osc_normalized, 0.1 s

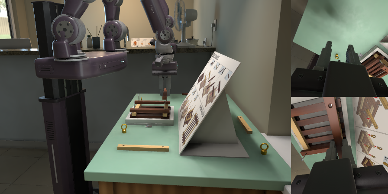R 395 -62 113, 1 0 -100, 98 22 1, 15. L 327 236 172, -1 0 -100, 62 -78 0, 36. Base. Camera 647 -975 338, -34 91 -25, 94 34 -2

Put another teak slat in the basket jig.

[0.000, -0.001, -0.012, 0.000, 0.000, 0.000, 1.00, 0.000, 0.000, 0.000, 0.000, 0.000, 0.000, 0.24, 0.000, 0.000, 0.000]
